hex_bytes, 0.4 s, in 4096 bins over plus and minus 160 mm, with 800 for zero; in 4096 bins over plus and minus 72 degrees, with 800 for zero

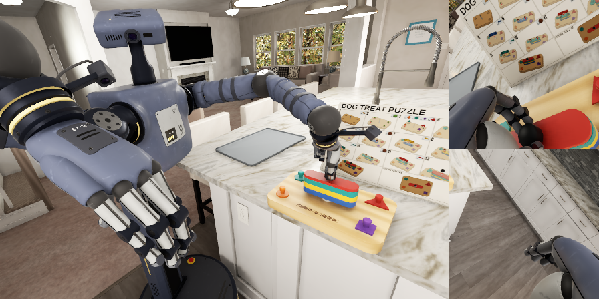R -114 176 196, 0 100 0, 94 0 -34, 96, tips 15 -12 123, 21 106 124, 4 106 125, -13 107 122, -28 104 102. L 291 360 577, 0 100 0, -54 0 -84, 22, tips 23 -28 124, 24 -67 125, 5 -63 125, -10 -42 57, -22 -42 51. Base. Camera 1409, -4 40 92, 100 9 0

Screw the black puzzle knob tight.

8008008008008008000008008008008008008008008008008008008008008008008078068097FC7FBADBF337E47CA7E47FA80C7F57FF8167F48037F57F2800800800800800800
